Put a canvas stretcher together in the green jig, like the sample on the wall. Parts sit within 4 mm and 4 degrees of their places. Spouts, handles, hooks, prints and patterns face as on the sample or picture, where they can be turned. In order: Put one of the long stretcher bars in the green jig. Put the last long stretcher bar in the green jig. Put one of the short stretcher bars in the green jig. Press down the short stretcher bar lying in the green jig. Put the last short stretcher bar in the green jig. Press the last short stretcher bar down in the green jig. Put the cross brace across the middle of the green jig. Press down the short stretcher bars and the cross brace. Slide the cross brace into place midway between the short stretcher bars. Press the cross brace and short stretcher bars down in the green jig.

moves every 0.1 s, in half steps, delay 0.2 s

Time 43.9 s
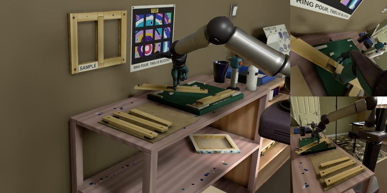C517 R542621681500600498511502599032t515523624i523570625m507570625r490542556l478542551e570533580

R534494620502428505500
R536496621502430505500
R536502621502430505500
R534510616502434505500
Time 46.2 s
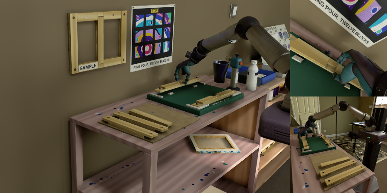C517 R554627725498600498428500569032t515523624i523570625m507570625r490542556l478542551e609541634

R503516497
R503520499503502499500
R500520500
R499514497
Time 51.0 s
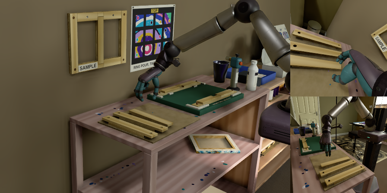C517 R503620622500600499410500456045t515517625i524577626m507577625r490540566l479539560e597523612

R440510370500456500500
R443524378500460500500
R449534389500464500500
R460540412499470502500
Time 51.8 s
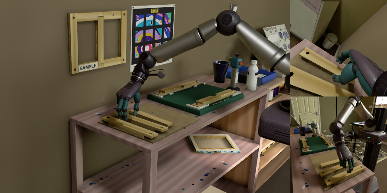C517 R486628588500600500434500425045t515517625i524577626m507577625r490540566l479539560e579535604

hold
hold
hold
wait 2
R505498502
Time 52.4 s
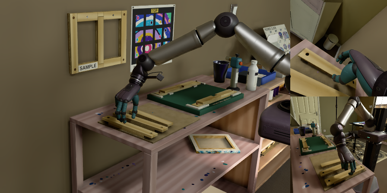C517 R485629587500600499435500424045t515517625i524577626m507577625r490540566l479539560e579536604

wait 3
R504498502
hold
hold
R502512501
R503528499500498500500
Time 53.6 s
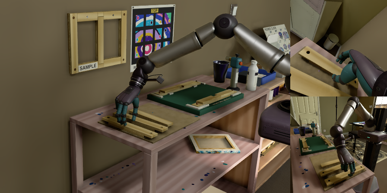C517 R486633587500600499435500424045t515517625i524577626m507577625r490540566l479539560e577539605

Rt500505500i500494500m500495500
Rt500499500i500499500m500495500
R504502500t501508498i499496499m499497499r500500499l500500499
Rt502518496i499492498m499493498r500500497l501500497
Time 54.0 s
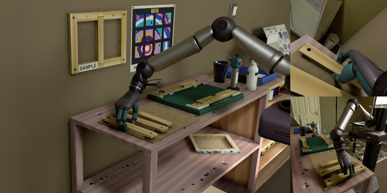C517 R486636587500600499435500424035t515521625i524571626m507571626r490540566l479539560e577540605

Rt502525493i498488497m499490496
Rr500500497l501501497
R503488499t502524493i499487497m500488496r500500497l501500497
R502464501r500500497l500500498
R506438505r500500497l500500498
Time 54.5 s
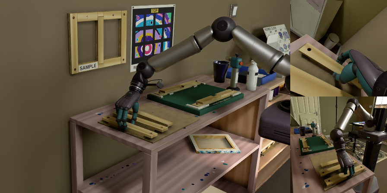C517 R486637587500600499435500424032t515523624i523571625m506571625r490540562l479539556e577540605

R514420517
R528420535r500501497l500501498
R543432556500502500500
R555450577
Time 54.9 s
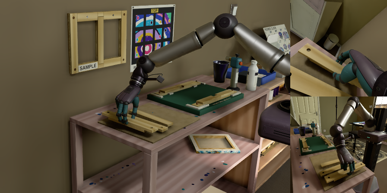C517 R487627589500600500435500424032t515523624i524570625m507571625r490540559l479540554e581534605

R567472596500502500500r499501499l500501499
R575488606500502500500e552482541
R579496612e552486541
R581498613r500501499l500501499
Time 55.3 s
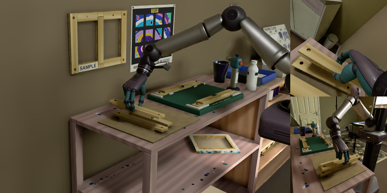C517 R495620602500600500435500424032t515523624i524570625m507571625r490541557l478541552e590528611

R581498613500502500500
R579498612
R579498612500502500500
R579498612
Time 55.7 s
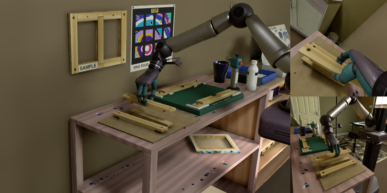C517 R507620618500600500434500425032t515523624i524570625m507571625r490542556l478542551e596527616

R581498613501502498500
R581498613
R579498612501502498500
R579502612500502500500
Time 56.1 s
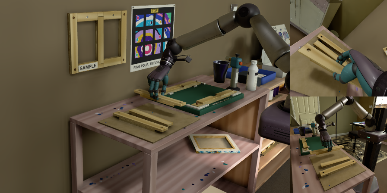C517 R519620637500600500433499426032t515523624i524570625m507571625r490542556l478542551e604528623

R579510612
R575518606500502500500
R569526596
R555528577
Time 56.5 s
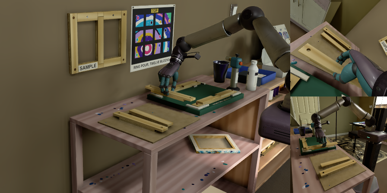C517 R534621658500600500432500426032t515523624i524570625m507571625r490542556l478542551e612533631

R541526556500502500500
R525518533
R513510515
hold
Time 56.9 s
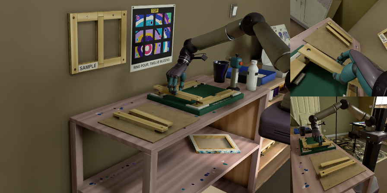C517 R542625670500600499432499427032t515523624i524570625m507571625r490542556l478542551e615539635

hold
hold
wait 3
R500498496
hold
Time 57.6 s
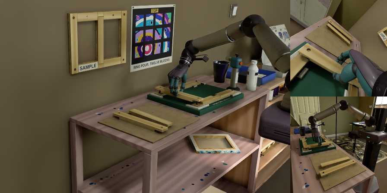C517 R543626672500600499431499427032t515523624i524570625m507571625r490542556l478542551e615539636

hold
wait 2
R499508497504502502500
R499516497505504504500t504524493i498487497r500501500
R499520497
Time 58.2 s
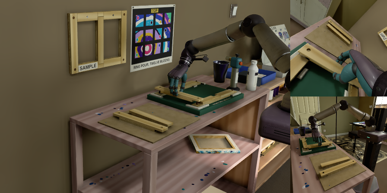C517 R543626671500600499431499427032t515523624i524570625m507571625r490542556l478542551e615539636

R501518498
R505512502
R509508504
R512508503499500497500
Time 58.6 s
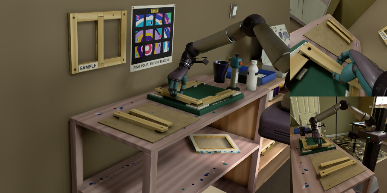C517 R543629671498600501430500428032t516523624i524570625m507570625r490543556l478542551e616540636

R511510500t501524493
R505514498
R500518496
R500518496
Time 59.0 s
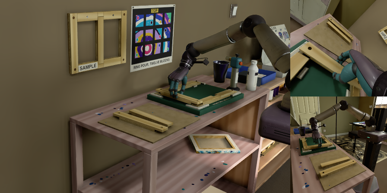C517 R543629672498600501430500428032t516523624i524571625m507570625r490543556l478542551e616540636

R500518496
hold
hold
R500508500498496499500
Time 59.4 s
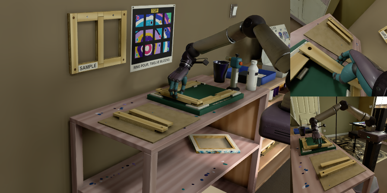C517 R543630671499600501430500429032t515523624i524570625m507570624r490543556l478542551e615540636

R497500501498492499500
R495500502500488500500
R495502502500488500500
R498504499500488500500
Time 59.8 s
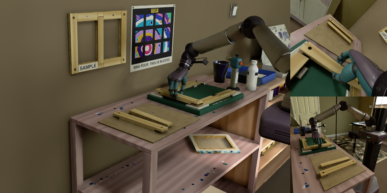C517 R543629672499600500432500426032t516523624i524570625m507570625r490543556l478542551e614542637

R500504500500490500500
hold
R501506498
R503512497500504500500t497525493m499491497
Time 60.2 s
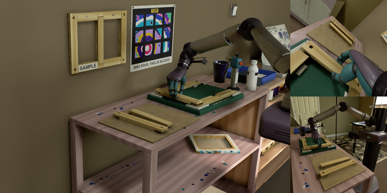C517 R542629672499600500436500423032t518523624i524570625m507569625r490543556l478542551e613543637

R503518497500512500500
R506518496500514500500
R507518494500514500500
hold
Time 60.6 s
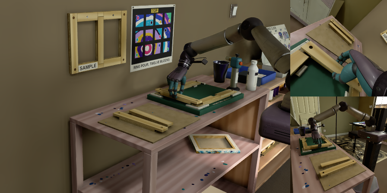C517 R542630672498600501433499426032t516523624i524570625m506569625r490543556l478542551e614542637

Rt502525493m500490497
hold
hold
R507508494501496498500
R508502492501490498500
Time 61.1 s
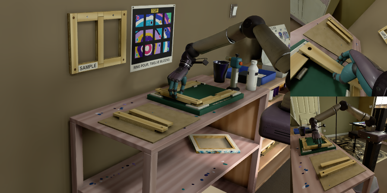C517 R543630672498600501430499429032t515523624i523570625m506570625r490543556l478542551e615541636

R509502491499488497500
R509502491498488499500
R508504493500488500500
R507504494500490500500
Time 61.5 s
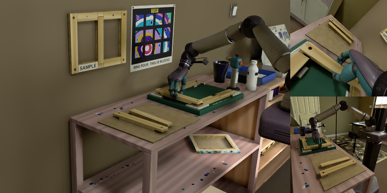C517 R543629671499600501434500425032t516523624i523570625m506570625r490543556l478542551e615541636

R504506495
hold
R501512498500504500500
R500518500500510500500
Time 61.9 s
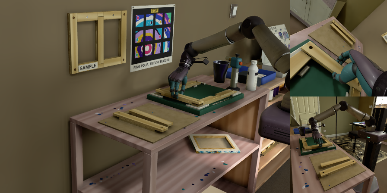C517 R544629671499600501436500423032t517523624i523570625m506570625r490543556l478542551e615541637

R499518502500514500500
R497518503501514498500t500524493
hold
hold
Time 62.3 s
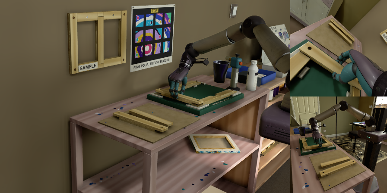C517 R543630671498600501433499426032t516523624i524570625m506570625r490543556l478542551e615541637

hold
hold
R499508502
R496502505498498499500
R496500505500496500500
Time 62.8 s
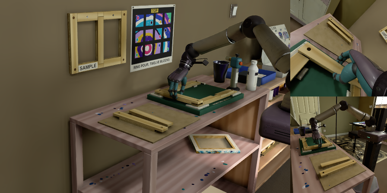C517 R543630671499600501430500428032t515523624i524570625m506570625r490543556l478542551e615541636

R496502505500494500500
hold
R497498501
hold
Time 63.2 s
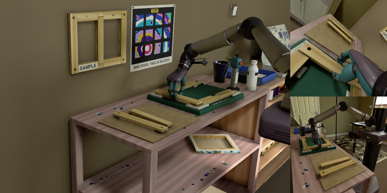C517 R542631672499600500432500426032t516523624i524570625m506570625r490543556l478542551e614542637

R499500502
R500506500
R503510499502504501500
R504510495500506500500
R507506494500506500500
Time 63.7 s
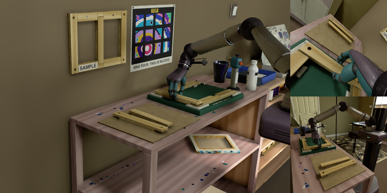C517 R542631672499600500433500426032t516523624i524570625m506570625r490543556l478542551e614543637

hold
hold
hold
Rt504524493m500488496
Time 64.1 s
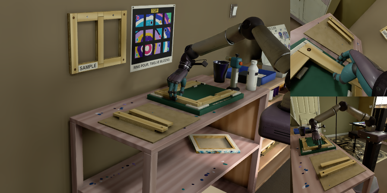C517 R543632672499600501431500428032t514523624i524570625m506570625r490543556l478542551e615542637

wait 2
Rt502513497i499494498m499494498
Rt499500500i499500500m499500500
Rt500498500i500502500m500502500
Rt500496500i500504500m500504500
Rt501495500i501506500m500505500r500499502l500499501
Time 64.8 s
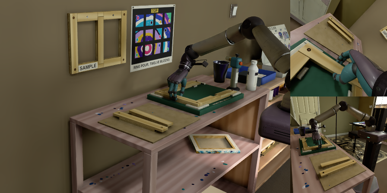C517 R543632671499600500431500428035t514521624i523571625m506571625r490543556l478542551e615542637

R501498498t501496500m500505500r500498504l500500503
Rt501498500i500502500m500502500r500499503l500499503
Rr500499506l501498506
R501496498r500499505
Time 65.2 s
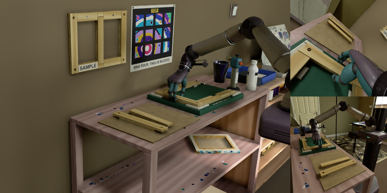C517 R543632671499600500430500428045t515517624i524577625m506577625r490541559l478541553e615542637

R501492498r500499505l500500503
R501482498t500501500r500500502l500500502
R501468498r500500502
R508464486499508502500
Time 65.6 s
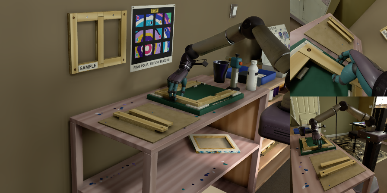C517 R543631671499600500430500428045t515517624i524577625m506577625r490540565l478540558e615541637

R519466467498520504500e528442475
R532476444496536505500
R543486423495550506500
R546498416493554506500
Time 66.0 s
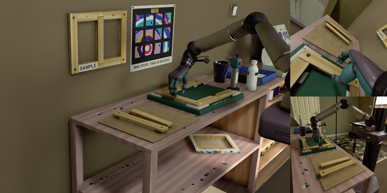C517 R545626667498600500424498435044t515517624i524577625m506577625r490540566l478539559e619533633

R542508420493548506500
R532520442496536505500
R519530467
R509534484
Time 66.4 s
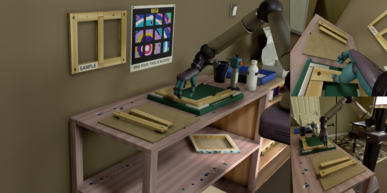C517 R551626656494600498410494456044t515517624i524577625m506577625r490540566l478539559e628522628

R504534495
R502534495
R502534496t501499501
hold
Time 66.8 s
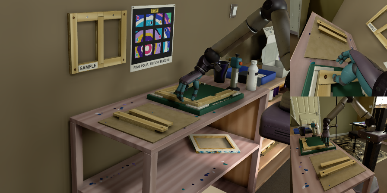C517 R552628653494600499408494462043t514518623i524577625m506577625r490540566l478539559e630521627

Rt502498502
hold
Rt502497503
Rt503497503
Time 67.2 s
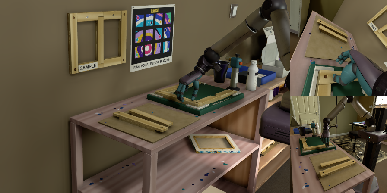C517 R552629653495600499408495462043t514519623i524577625m506577625r490540566l478539559e630520626

R502536496
R502540496t503496502
R502542496
Rt503496501
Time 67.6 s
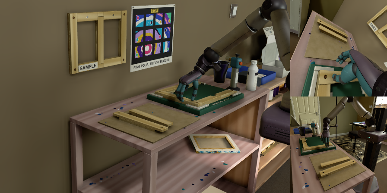C517 R552628653496600500408496462043t514518625i524577625m506577625r490540566l478539559e629520626

Rt503496501
Rt504496501
Rt504496501
hold
R505528498
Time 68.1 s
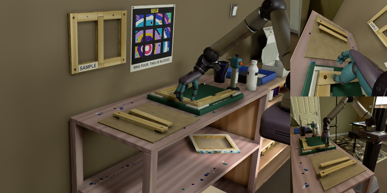C517 R552628653496600500408496462044t514517624i524577625m506577625r490540566l478539559e629520626

R505504498t504496501
R494488508493502506500
R472480529495508506500
R447478555498516505500
R425482576498524504500t499501499
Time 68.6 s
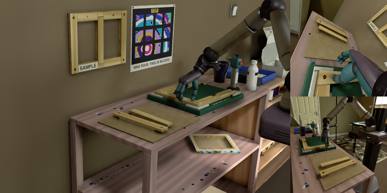C517 R551627655495600498407495463047t518514625i524577625m506577625r490540566l478539559e629521626

R412490590499528502500t497503499
R405496595499530502500
R401498598501530503500
R401498598502530501500
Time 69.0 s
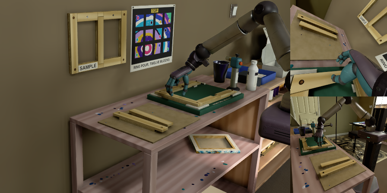C517 R537625669494600497403493477045t516516625i524577625m506577625r490540566l478539559e620527629

R409502591502528501500
R422508577502524501500
R445520554502518501500
R470530528
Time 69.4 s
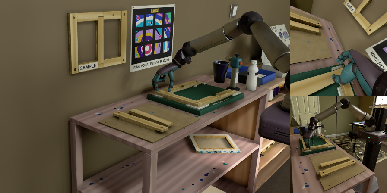C517 R522626684493600498400493493045t515516624i524577625m506577625r490540566l478539559e608539632

R489536510
R499536502
R501540498
R501540498t498503500
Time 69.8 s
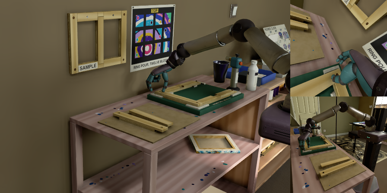C517 R518628688493600499400493498046t517515624i524577625m506577625r490540566l478539559e604545633

hold
Rt496503501
Rt496504501
hold
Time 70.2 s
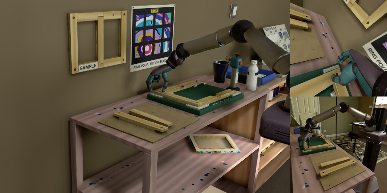C517 R518628688495600500400495498046t517516624i524577625m506577625r490540566l478539559e603545633

R501540498t495504501
R501544498
R501548498
R501550498t494505500
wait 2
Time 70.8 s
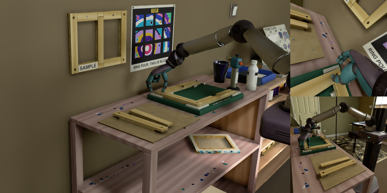C517 R518628688495600500400495498046t517516625i524577625m506577625r490540566l478539559e602545633

R501522498t494505500
R501494498t494506500
R500472500e513476495
R500454500501500507500t495506500
R500448489501506507500t501500500
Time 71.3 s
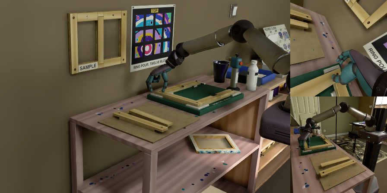C517 R518628688496600499400496498045t515516625i524577625m506577625r490540566l478539559e603545632

R500456476500514504500t504496500
R493472457501528503500
R487484441500542500500
R482492422500556500500t501499500
